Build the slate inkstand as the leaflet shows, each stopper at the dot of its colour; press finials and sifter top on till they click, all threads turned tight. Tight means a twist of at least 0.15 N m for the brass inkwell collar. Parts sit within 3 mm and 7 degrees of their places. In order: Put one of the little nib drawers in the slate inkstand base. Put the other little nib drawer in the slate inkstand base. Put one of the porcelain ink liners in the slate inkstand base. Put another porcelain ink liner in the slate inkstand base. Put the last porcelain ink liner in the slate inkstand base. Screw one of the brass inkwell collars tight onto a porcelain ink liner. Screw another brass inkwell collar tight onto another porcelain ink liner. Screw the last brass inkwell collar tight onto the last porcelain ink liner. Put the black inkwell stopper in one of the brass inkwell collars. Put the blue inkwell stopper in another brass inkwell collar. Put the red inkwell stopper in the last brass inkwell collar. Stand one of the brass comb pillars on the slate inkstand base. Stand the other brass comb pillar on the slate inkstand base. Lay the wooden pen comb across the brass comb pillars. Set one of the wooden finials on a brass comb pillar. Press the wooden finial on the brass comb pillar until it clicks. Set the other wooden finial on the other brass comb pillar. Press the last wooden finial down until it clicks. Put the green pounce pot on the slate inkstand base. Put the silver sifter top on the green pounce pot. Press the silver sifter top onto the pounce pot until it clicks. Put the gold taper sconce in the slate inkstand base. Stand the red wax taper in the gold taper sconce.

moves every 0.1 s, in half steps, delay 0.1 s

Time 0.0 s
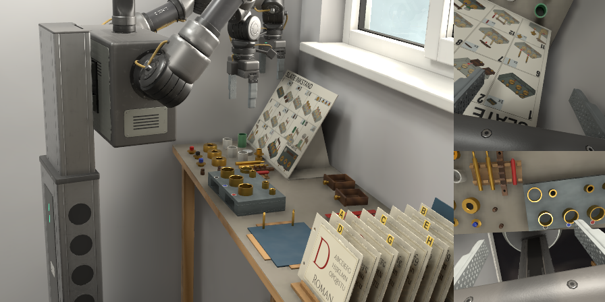C518 R512615720500600500544500410110e519511665 L540615824500600500456500590110e480545803

hold
L499496489500502500500
L496492472501506502500e491478495
L486494450502514507500e491470489
L475502430505522512500e493468481
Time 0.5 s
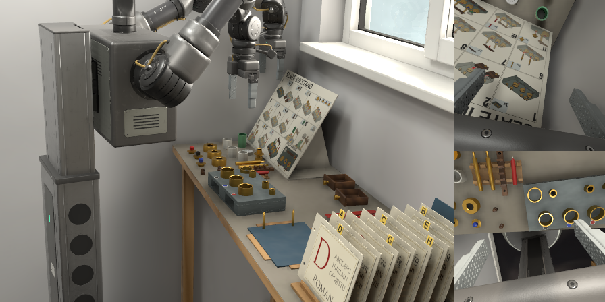C518 R512615720500600500544500410110e519511665 L540614821499600501458499591110e480543803

L467514415506532516500e496468472
L465520408505538518500e502470465
L466518402500544515500
L474514398494546507500
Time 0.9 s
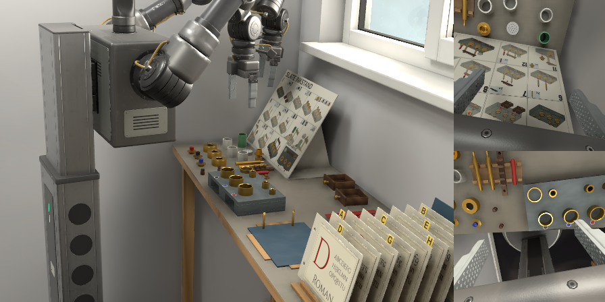C518 R512615720500600500544500410110e519511665 L533617804488599506481492598110e478537798

L484506399491544495500
L495498398489540488500
L501492404490534485500
L505492418491526487500
